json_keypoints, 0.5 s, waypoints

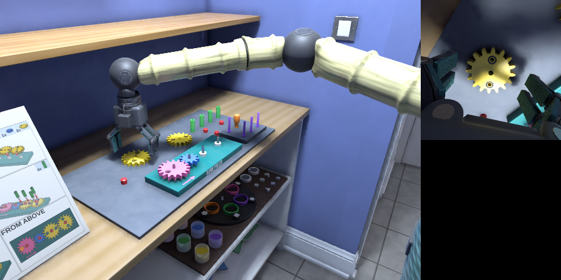R 907 -9 44, 0 0 -100, -88 -47 0, 106. Base. Camera 215 474 491, 57 -69 -45, -77 -64 0
{"arm": {"points": [907.2, -9.4, 164.5, 962.4, 20.9, 44.3, 851.1, -39.1, 44.6]}, "base": [0.0, 0.0, 0.000]}

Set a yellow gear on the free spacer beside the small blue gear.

{"arm": {"points": [906.5, -8.8, 144.5, 962.4, 21.1, 24.6, 851.1, -38.9, 24.4]}}
